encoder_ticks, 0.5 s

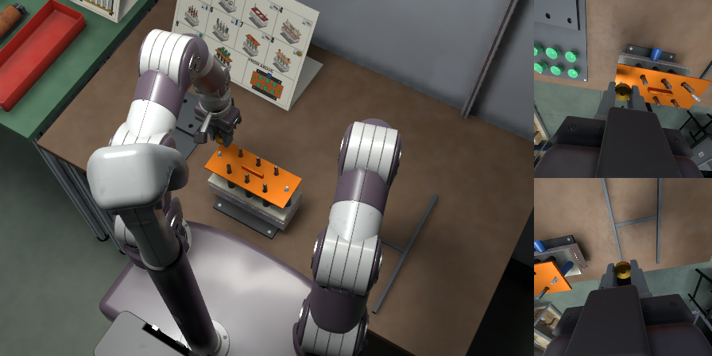R joints -16 23 35 99 0 23 16, 397 -89 218, -1 0 -100, 0 -100 0, 27. L joints 14 18 38 101 0 23 -14, 387 271 230, -1 0 -100, 1 -100 0, 27. Torso joints 917. Base. Camera -228 -276 1573, 38 26 -89, 52 -85 -3
1861,2314,2446,3180,2048,2304,2233,27,2208,2257,2478,3200,2047,2310,1893,27,917,0,0,2048

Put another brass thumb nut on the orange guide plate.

1812,2325,2438,3164,2048,2315,2281,0,2211,2272,2494,3198,2047,2281,1890,0,917,0,0,2048
